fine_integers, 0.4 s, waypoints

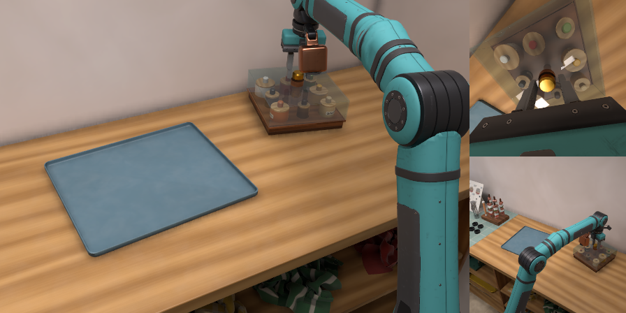R 863 88 126, 0 0 -100, -9 -100 0, 42. Base. Camera -353 460 748, 80 -13 -59, -13 -99 4
86264,8772,12588,-31362,1336,-73,4249,0,0,0

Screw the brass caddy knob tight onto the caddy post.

86308,8828,12568,-31380,1216,-53,2129,-10,-6,1
